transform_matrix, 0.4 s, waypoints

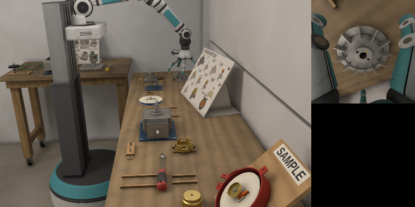R 694 134 900, 0 1 -100, 100 7 0, 158, tips 0 -114 130, 109 -35 131, 68 93 131, -67 93 131, -109 -35 132. Base. Camera 490 -2037 1446, -1 94 -34, 100 -1 -4
matrix: -0.066 0.998 0.004 0.694 0.998 0.066 0.005 0.134 0.005 0.004 -1.000 0.900; gripper: 0.158; thumb: 0.000 -0.114 0.130; index: 0.109 -0.035 0.131; middle: 0.068 0.093 0.131; ring: -0.067 0.093 0.131; little: -0.109 -0.035 0.132
base: 0.000 0.000 0.000

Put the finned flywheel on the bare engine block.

matrix: -0.068 0.998 0.003 0.692 0.998 0.068 0.002 0.135 0.002 0.003 -1.000 0.864; thumb: 0.000 -0.096 0.143; index: 0.091 -0.030 0.143; middle: 0.057 0.079 0.142; ring: -0.057 0.078 0.142; little: -0.094 -0.030 0.142
base: 0.000 0.001 0.000
